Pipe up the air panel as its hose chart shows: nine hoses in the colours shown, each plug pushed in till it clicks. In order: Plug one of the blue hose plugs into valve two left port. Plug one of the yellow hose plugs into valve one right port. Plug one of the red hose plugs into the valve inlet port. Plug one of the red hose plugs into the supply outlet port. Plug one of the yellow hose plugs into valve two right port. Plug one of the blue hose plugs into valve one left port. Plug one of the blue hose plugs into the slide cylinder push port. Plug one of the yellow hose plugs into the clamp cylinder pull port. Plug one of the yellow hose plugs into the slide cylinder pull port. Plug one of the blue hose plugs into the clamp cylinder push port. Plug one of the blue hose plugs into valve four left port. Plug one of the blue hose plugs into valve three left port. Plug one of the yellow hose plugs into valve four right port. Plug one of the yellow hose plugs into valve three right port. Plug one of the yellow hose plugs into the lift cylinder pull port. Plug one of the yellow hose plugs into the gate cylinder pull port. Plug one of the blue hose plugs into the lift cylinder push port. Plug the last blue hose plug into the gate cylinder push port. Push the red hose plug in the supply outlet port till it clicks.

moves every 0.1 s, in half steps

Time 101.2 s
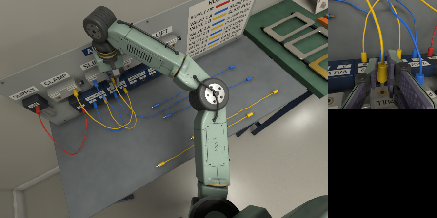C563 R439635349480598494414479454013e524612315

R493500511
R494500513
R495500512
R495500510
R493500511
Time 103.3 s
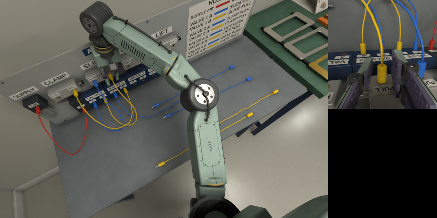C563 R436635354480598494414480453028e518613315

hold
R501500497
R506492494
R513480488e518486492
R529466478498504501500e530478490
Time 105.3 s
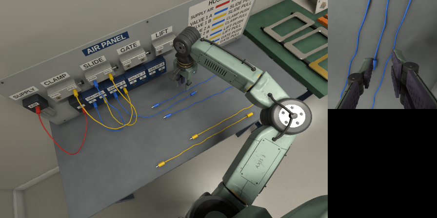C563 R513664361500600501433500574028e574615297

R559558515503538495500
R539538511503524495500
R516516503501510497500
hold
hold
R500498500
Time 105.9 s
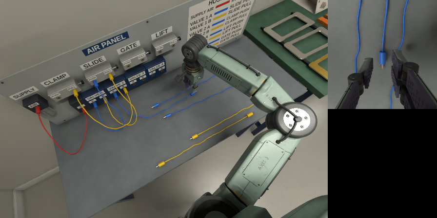C563 R520671362503600502445500584028e579617295

hold
hold
R501514502
R501532502
R503550501500502500500
R503558501e509522501
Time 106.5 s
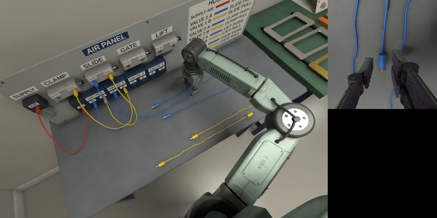C563 R520676363503600502445500584028e579620295

R502556499
R500542500
R500528500
R500516500
hold
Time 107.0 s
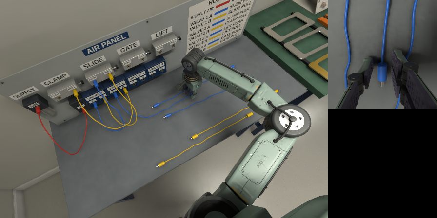C563 R520686363503600502446500584028e581625296

R500502500
R500500500500500500472
hold
hold
hold
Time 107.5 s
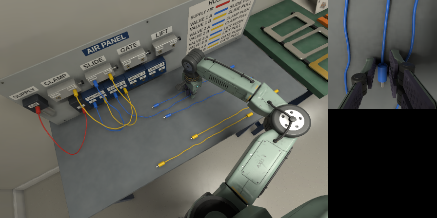C563 R520687363503600502446500584017e581625296

hold
hold
hold
hold
hold
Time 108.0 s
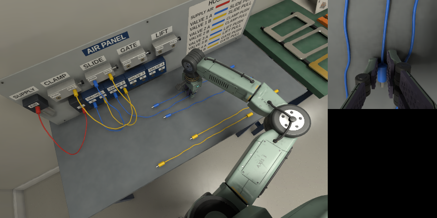C563 R520687363503600502446500584013e581625296

hold
R500490500
R497478497500498500500
R482460485500492500500
R466446467499484503500e494470494
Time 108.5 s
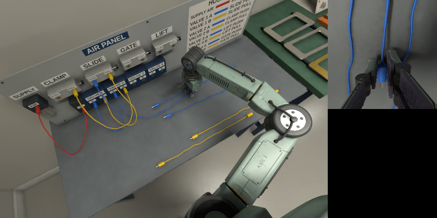C563 R519682361502600502444500583013e580623296

R447438446497476505500e495468491
R432436431495470506500e492472494
R421436424496466508500e487476500
R419440423496466508500e485480505
R420442421496466508500e482482508
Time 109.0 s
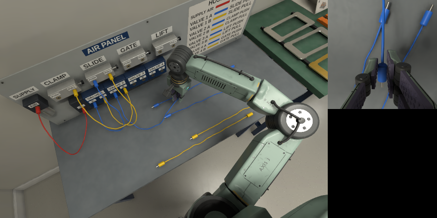C563 R501666344497600500424498565013e578615294

R420444421497466509500e476484512
R416444420497466509500e473482513
R416446420499466509500e466482517
R414448416499464509500e461482521
R413452419499466509500e456488527
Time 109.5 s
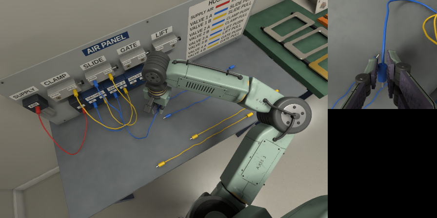C563 R480651323490599497408492539013e570610298

R409454424499466509500e439510547
R403456434499466511500e426514551
R394458456501464510500e411500545
R388462479501466510500e402488535
R379464497502468512500e395490532
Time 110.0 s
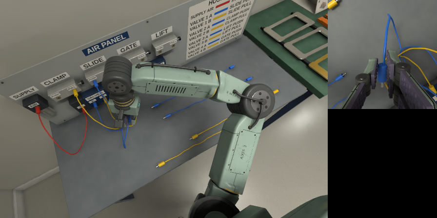C563 R454640309484598493402485508013e549609309

R377468508504468511500e391492526
R376470512506466511500e387498521
R378474514506468513500e389500512
R375478515506466513500e386502505
R375484515506468513500e388504498
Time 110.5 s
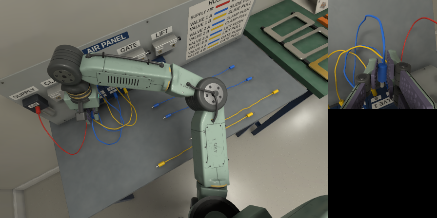C563 R422632311478597490405476478013e519608313

R375488517506468513500e388506490
R382494519506472513500e394508483
R405502526507478510500
R429510533507486508500
R456518539504494505500
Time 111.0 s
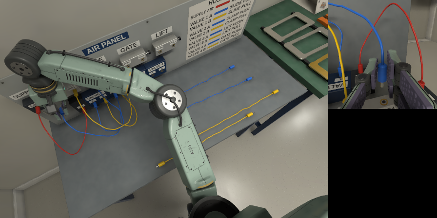C563 R395631316472595488415470456013e493611309

R472522543
R484518535
R491512524
R495504512
hold
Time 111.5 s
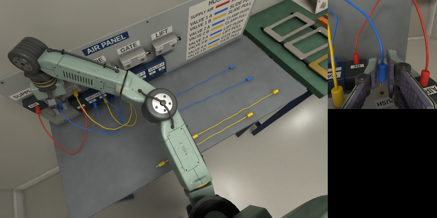C563 R390635323471595488416469455013e487613308

hold
hold
R498500507
R495498512498498501500
R494500513
R495500510
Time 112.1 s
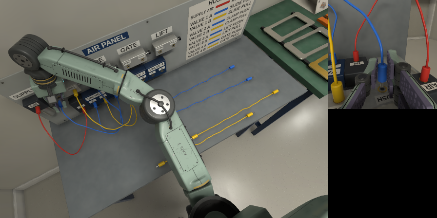C563 R389635325471595487416469455013e485614307

R495500510503500501500
R495500512
R494500513
R491500518
R490498522
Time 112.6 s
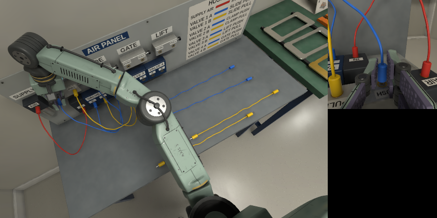C563 R388635327471595488417469454013e482614305

R490498522
R491500518
hold
R499500504
R502500499
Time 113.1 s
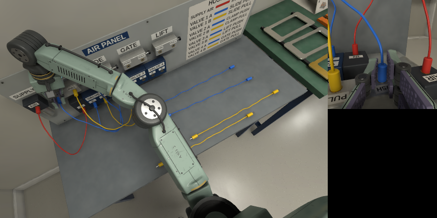C563 R387635329472595487417469454013e480614304

R503500497
hold
hold
R502498499499500498515
hold
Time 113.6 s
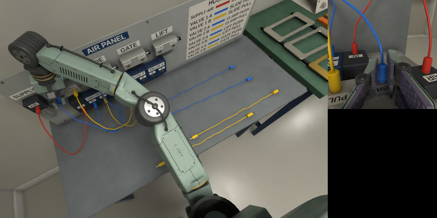C563 R387635329471595488417469454013e481614305

hold
hold
hold
hold
R501498497e504492499
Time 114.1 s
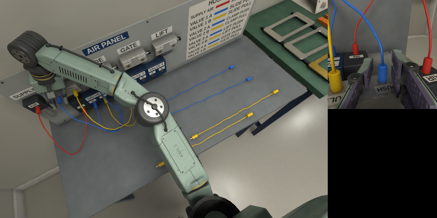C563 R387635329471595488417469454028e481614305

R506492494
R515482487
R529470480500498500500
R547462477502492499500
R571470486504482501500
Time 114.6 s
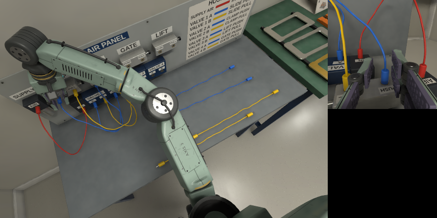C563 R395628324471595489419470451028e488611307

R593484496509470501500e591496530
R610502509511462501500e605504532
R614510514513456500500e603514528
R615514520512454498500e600520523
R614514522510454499500e594526518
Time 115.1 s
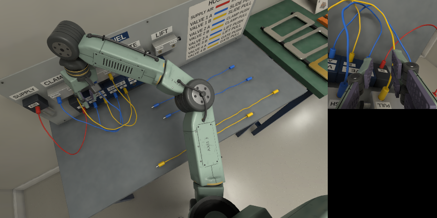C563 R423629327474596490442476422028e514612314

R615514526510454499500e590528513
R615516533513454500500e587528508
R613518538512454498500e587516497
R610520543510452499500e587508489
R604530542510452499500e581504485
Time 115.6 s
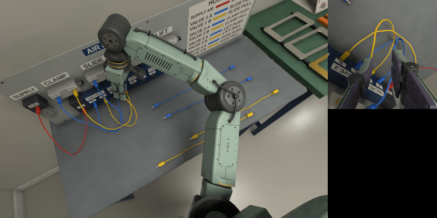C563 R452634337478597490479486403028e538618315

R596544543510454499500e577512484
R580564540510456499500e569516484
R568582537510456499500e561526487
R562592535510454499500e551546494
R557596534510454499500e542558499
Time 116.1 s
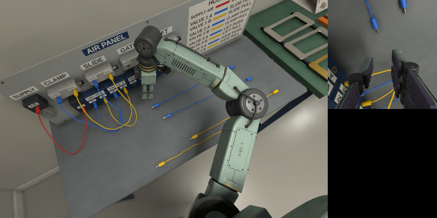C563 R471653347482598491520495402028e556624312

R554596531510456499500e537562499
R549588528508460499500e532556496
R536566522506468498500e523540495
R523540514504480499500
R511520507502490499500
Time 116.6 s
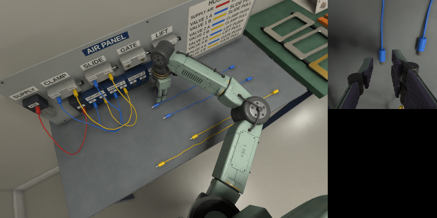C563 R481671352485598492547500412028e563637311

hold
R500500500
hold
hold
hold
R497514499
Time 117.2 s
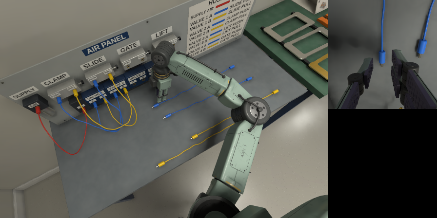C563 R481671353485598492547500412028e563638311

R493530498
R490548495
R489558493
R492556494e506522498
R495542497e504516499
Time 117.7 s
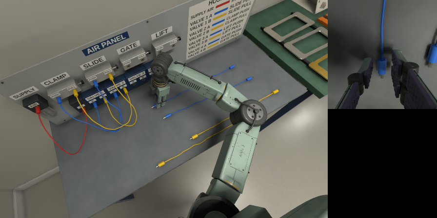C563 R479684351485598491547500412028e564644311

R497526499
R500516500
hold
hold
R500502500500500500472
hold
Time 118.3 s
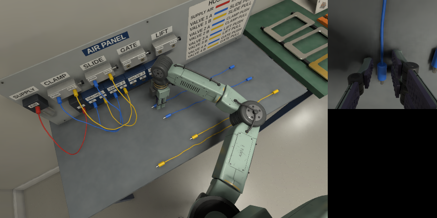C563 R479687351485598492547500412028e564646311

hold
hold
hold
hold
hold
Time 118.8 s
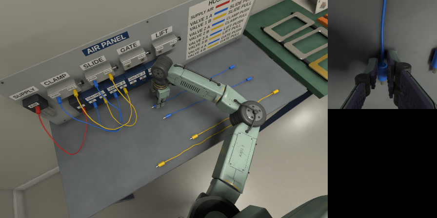C563 R479687351485598491547500412013e564646311

hold
hold
hold
R501492502
R501480502502504499500
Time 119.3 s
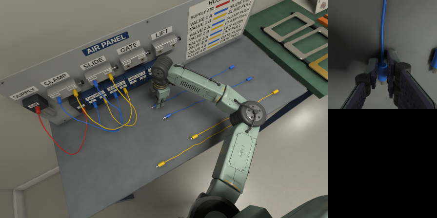C563 R479686351485598491547500412013e564646311

R503466501501516497500
R503458501501530496500
R505458503499550496500e505460494
R508460504501566496500
R511462507501574496500
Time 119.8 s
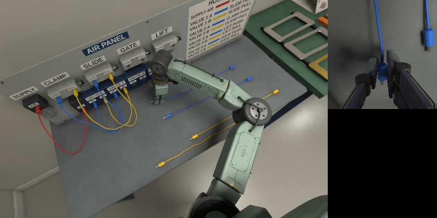C563 R480677352486599497514499401013e565638310

R509462510501574496500
R509464510501576497500e503458491
R510464512502576499500e505456488
R509466514503576501500e505462488
R509468520503576503500e499468492
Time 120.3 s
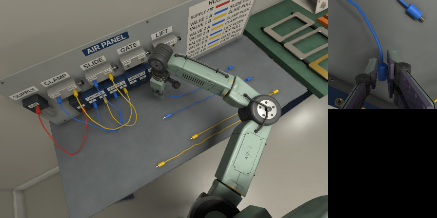C563 R483667355489599508448501415013e566628308

R508474525504572505500e499470492
R505482530504568505500e494474495
R498496534504552505500
R489508539503532503500
R484516541
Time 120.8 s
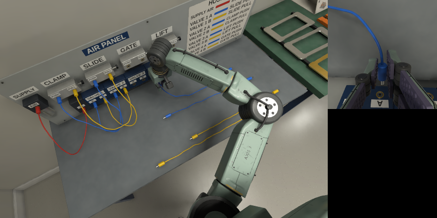C563 R483664363491598515413500451013e564623308

R481518538500504500500
R484516530
R491510518
R496504508
hold
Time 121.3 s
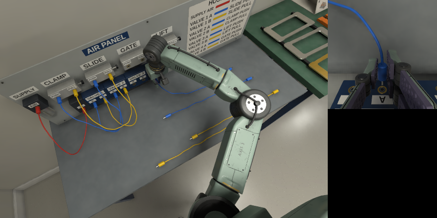C563 R479667370492598515412500453013e558625311

hold
R496500508
R492500515502500499500
R492500515e489494504
R493500511e489492504
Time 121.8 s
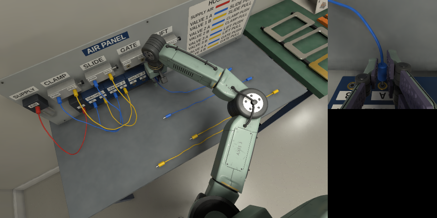C563 R478667372492598516412500453013e556625312

R495498510
R493500511
R494500513
R491500518
R490500522
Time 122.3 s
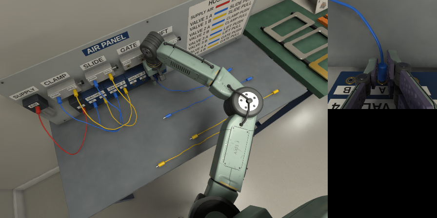C563 R477667375492599515412500453013e553625313

R490500522
R491500518
hold
R497500505
R500500500
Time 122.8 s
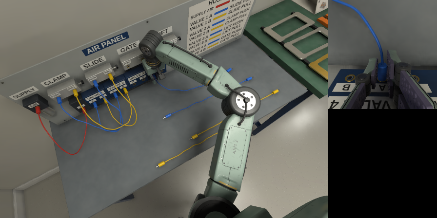C563 R476667376492599515412501453013e552625314

R502500499
hold
hold
R500500500500502500515
hold
hold
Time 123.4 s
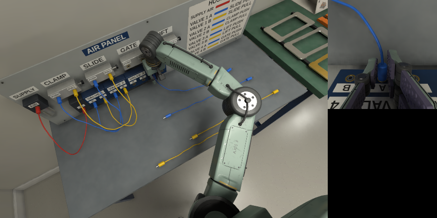C563 R476667376492598516411500454017e552625314

hold
hold
hold
R503494495
R506486487
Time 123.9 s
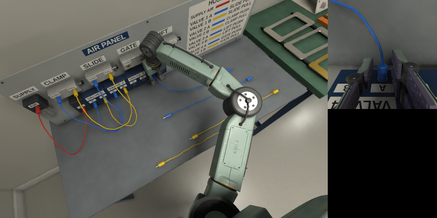C563 R477667375492598516411500454028e553625313

R513474475500496500500e519484488
R523462459500492500500e533476479
R527464447497478499500e539484477
R532476442497456497500e543498478
R530496442496438495500e544512480
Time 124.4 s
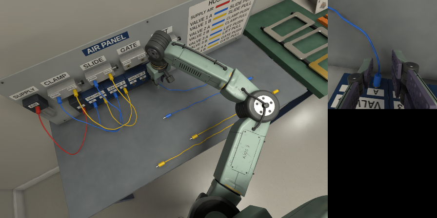C563 R483659363490599514424501435028e562622308

R532508442494428495500e539522485
R532516442494422495500e541532485
R530522444495420497500e539538485
R530526442496418499500e538542486
R527528445496420501500e537542484
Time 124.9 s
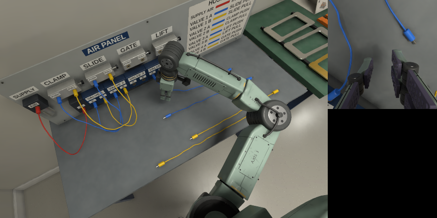C563 R491664348487599502484500401028e573630304

R527530447497420503500e539528477
R527532452497422505500e538518473
R523526459499438504500e527522481
R516520470499454504500e519524488
R508512485499474503500
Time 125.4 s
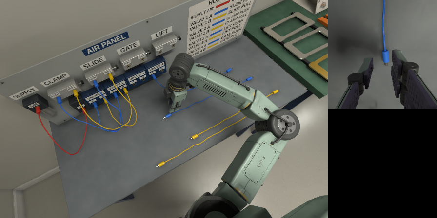C563 R497671338484599494539501408028e581637299

R504506492
hold
hold
hold
R496514501500498500500
R493530498500494500500
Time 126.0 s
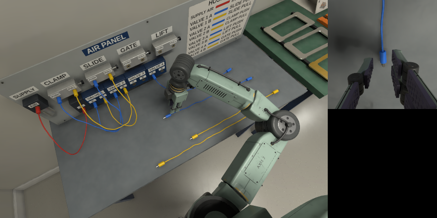C563 R497672337484598493541500409028e581638299

R490548495500492500500
R489558493500492500500
R492556494500494500500e499528503
R495542497500496500500e502518499
R497526499e500510500
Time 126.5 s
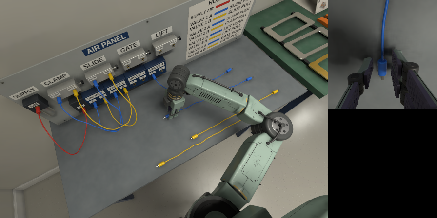C563 R494685336485598492547500412028e581645299

R500516500
hold
R500502500
R500502500500500500472
hold
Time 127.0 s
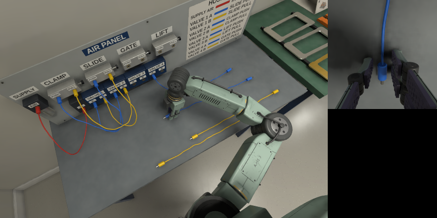C563 R494687336485599492547500412027e581646299

hold
hold
hold
hold
hold
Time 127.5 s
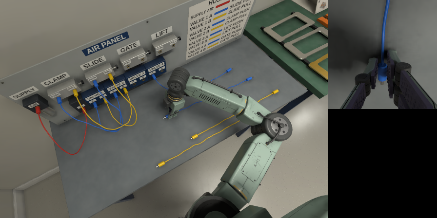C563 R494687336485598492547500412013e581646299

hold
hold
hold
R500492500
R498480501500502500500
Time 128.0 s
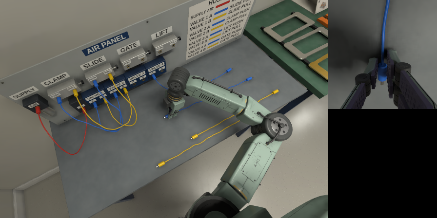C563 R494686336485598492547500412013e581646299

R490466507499516498500
R480460517501532496500
R469458527500550494500e471450520
R458460532501564496500e461444523
R451462537501574496500e455446525
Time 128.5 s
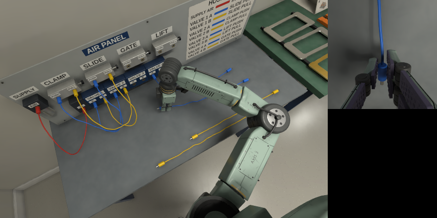C563 R487676342487599498508499400013e575636303

R449464537503576497500e451450524
R448466533504576499500e452450520
R445466530504576501500
R444466522503574501500
R440466515503576503500e445454513
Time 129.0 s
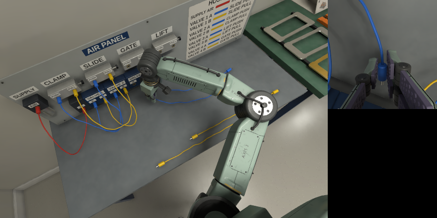C563 R472666349490599508442501418013e561624309

R439474505506572505500e450454508
R441480500506566505500e452462507
R449494506504552505500e457478510
R461506517501532504500e464492512
R472518530501516502500
